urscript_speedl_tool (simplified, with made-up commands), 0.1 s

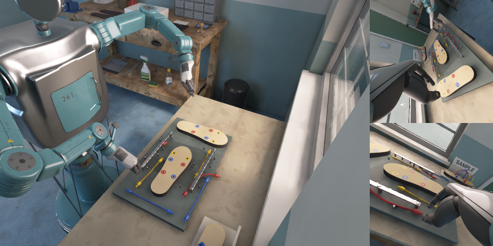R -174 763 592, 16 96 23, 82 0 -57, 11, tips 15 29 125, 15 65 126, 6 44 74. L 57 607 923, 43 90 -6, 15 -1 99, 9, tips 15 -29 124, 15 -63 125, 6 -44 74. Base. Camera 817, 2 65 76, 100 -3 0

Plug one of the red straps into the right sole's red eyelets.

right: speedl(in_tool([0.031, -0.007, 0.000, -0.06, 0.11, 0.24]), a=5)
right: rq_move(223)
right: set_thumb([0.000, 0.000, 0.000])
right: set_index([0.000, 0.000, 0.000])
right: set_middle([0.000, 0.000, 0.000])
left: speedl(in_tool([0.000, 0.000, 0.000, 0.00, 0.00, 0.00]), a=5)
left: rq_move(232)
left: set_thumb([0.000, 0.000, 0.000])
left: set_index([0.000, 0.000, 0.000])
left: set_middle([0.000, 0.000, 0.000])
set_base([0.000, 0.000, 0.00])
